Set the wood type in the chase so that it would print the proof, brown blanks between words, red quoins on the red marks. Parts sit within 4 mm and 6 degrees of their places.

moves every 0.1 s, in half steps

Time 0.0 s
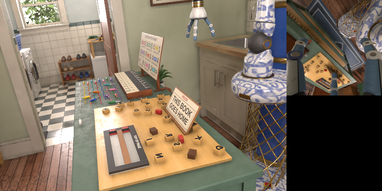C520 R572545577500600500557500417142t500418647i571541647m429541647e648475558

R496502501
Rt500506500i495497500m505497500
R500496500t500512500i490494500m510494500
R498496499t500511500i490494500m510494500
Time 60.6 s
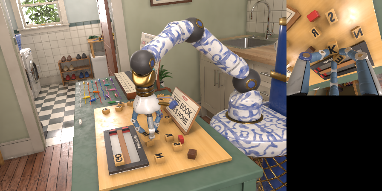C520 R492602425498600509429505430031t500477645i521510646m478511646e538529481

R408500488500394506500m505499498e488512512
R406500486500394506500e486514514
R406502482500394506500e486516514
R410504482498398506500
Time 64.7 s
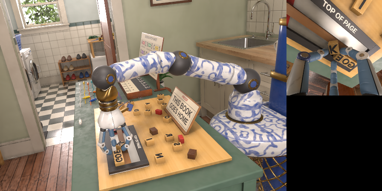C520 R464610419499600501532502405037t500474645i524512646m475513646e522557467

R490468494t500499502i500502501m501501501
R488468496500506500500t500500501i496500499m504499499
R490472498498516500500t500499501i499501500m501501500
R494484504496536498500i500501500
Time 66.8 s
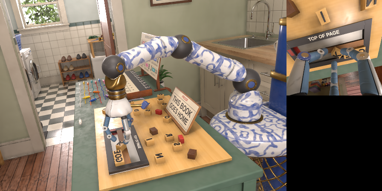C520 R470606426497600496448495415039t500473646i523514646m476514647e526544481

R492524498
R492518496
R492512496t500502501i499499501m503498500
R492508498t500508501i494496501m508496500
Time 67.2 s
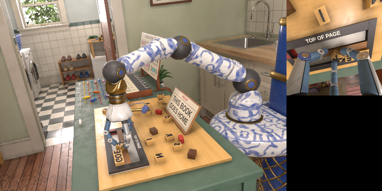C520 R470610426498600496448495415037t500474647i523514647m477513647e526545482

R492506498t500512500i490494500m511494500
Rt500507499i494496499m505497499
Rt500503498i494497497m505497497
Rt500502498i493497496m507497496
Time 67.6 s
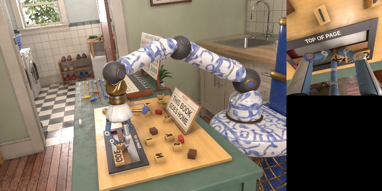C520 R470610426497600495448495415023t500483646i518509647m482509646e526545482

hold
hold
hold
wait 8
R492488496
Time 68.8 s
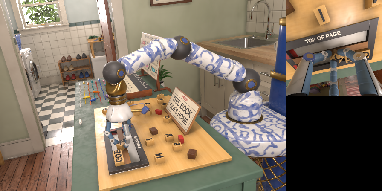C520 R470610426497600495448495415021t500484645i518508646m482508646e526545482

R494476498500498500500
R496468508500486500500e528452536
R500468524500470500500e530450552
R506476548498442500500e536446576
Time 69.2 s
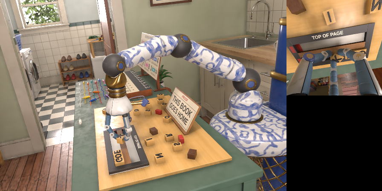C520 R470604429497600495458495409021t500484645i518508646m482508646e527543485

R516488568498418500500e540448596
R520494584500406500500e544454608
R522500588500402498500
R524500588500400498500
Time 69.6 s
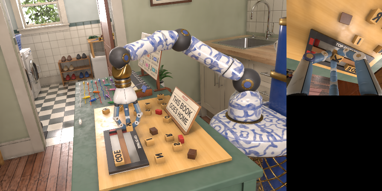C520 R476602447501600494524494403021t500484645i518508646m482508646e530540503

R524502586500402498500
R524510582500402498500e548486596
R522518574500406498500e544496590
R516528558500422498500
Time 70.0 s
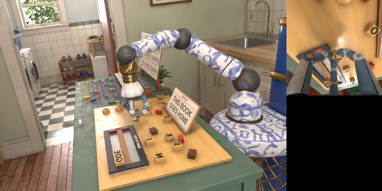C520 R483604465505600496583494445021t500484645i518508646m482508646e535542519

R512536538500444498500
R504536520500468498500
R498528508500488498500
R494520498
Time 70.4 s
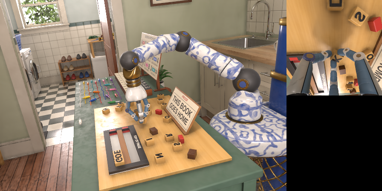C520 R485611471506600498595493470021t500484645i518508646m482508646e535545525

R494516498
R494510498
R494506500
hold
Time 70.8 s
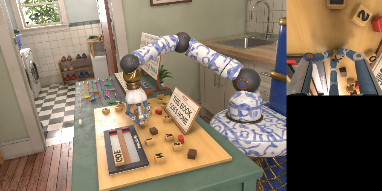C520 R485613470507600498595493469021t500484645i518508646m482508646e534546525

hold
R496502498
hold
hold
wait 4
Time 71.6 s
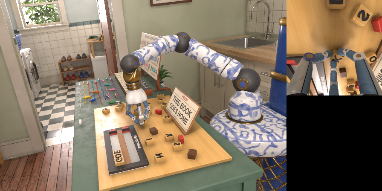C520 R485613470507600498595493469021t500484645i518508646m482508646e534546525

Rt500497500i497501498m504500498
Rt500492501i502504500m498503500
Rt500489502i505506501m494506501
Ri505505501m494506501
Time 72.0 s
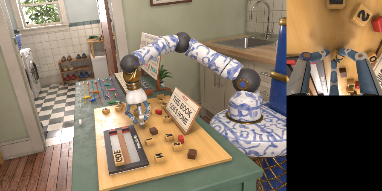C520 R485613470507600498595493469032t500476646i521512646m479511646e534546525

hold
hold
Rm499500500
R494498500
R496488498
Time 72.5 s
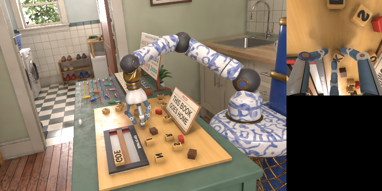C520 R485613470507600498595493469039t500473647i524514647m476514647e535546525

R498478496498502500500
R504468486500510502500
R512462472500522502500t500497500i502501500m498501500
R530470442500540504500t500496500i503502500m497502500e546438494
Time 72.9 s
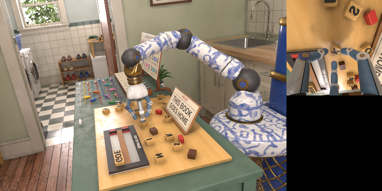C520 R487606467505600498592494461040t500472647i524514647m476514647e537541523

R546482414502558504500e548430476
R558492396504568504500e550422456
R564498388504572504500e550422442
R566500386504572504500e550426430
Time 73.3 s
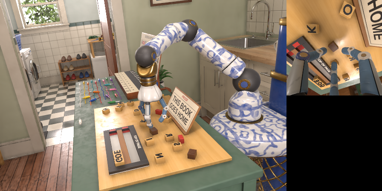C520 R500604446500600500563500423046t500469647i527516647m473516647e540531510

R566500386504570504500e548436424
R560502394504568502500
R548504412502560502500
R530506440500540500500
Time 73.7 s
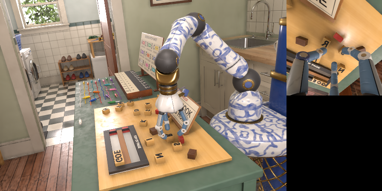C520 R514604424499600505518505402046t500469647i527516647m473516647e543524491

R514506468500522500500
R502504488
hold
hold
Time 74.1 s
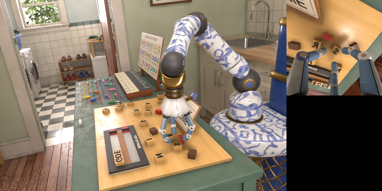C520 R516605421499600505508505401046t500469647i527516647m473516647e543524488

hold
hold
R496508502498502498500
R498518506
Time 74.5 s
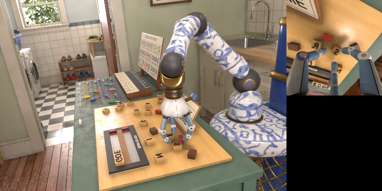C520 R516606421500600505508505400046t500469647i527516647m473516647e543524488

R498528504
R496532500t500503500i498498500m503498500
R496526498t500509500i493496500m508496500
R496514498t500512500i490494500m511494500
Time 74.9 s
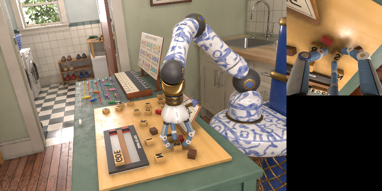C520 R516612422500600505508505400037t500474647i524513647m477513647e541525488

Rt500506500i495497500m505497500
R496502496t500503499i495497498m505497498
Rt500502498i493497497m507497496
Ri493498497
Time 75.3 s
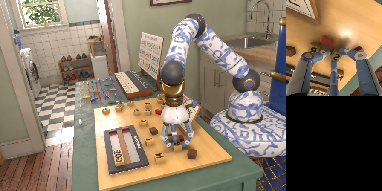C520 R516612422500600505508505400028t500480645i522510646m479510646e541525488

hold
R496500498
hold
hold
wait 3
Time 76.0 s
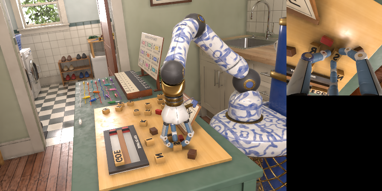C520 R516612422500600505508505400027t500481645i521510646m479509646e541525488

R496490496
R494476498
R480464498
R460458498500498502500e528476516
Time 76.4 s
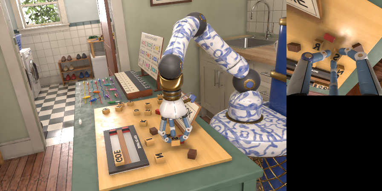C520 R514606422499600505508505400027t500481645i521510646m479509646e542524488

R426464500498494504500e512490516
R392478502496490508500e498502512
R370490502494490508500
R362498502494490510500
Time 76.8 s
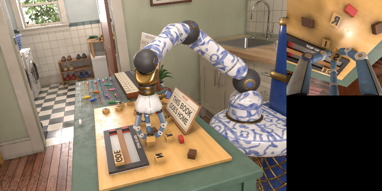C520 R491602423495600502514502401027t500481645i521510646m479509646e535531488

R362502504494490510500
R368504502494490510500
R392514500496492510500
R422522498498494510500e496506510
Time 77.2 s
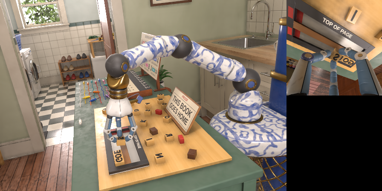C520 R467604425489599499521501402027t500481645i521510646m479509646e527543481

R454522496498496506500e506490522
R478518496
R490508496
hold
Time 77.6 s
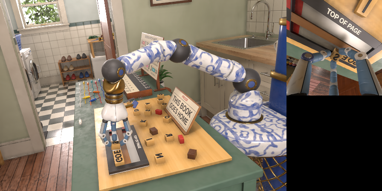C520 R463607424487599498522501402027t500481645i521510646m479509646e524548481

hold
hold
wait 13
R494506496498498500500t500499500i495500498m505500498
R494510494498496500500i494499498m506499498
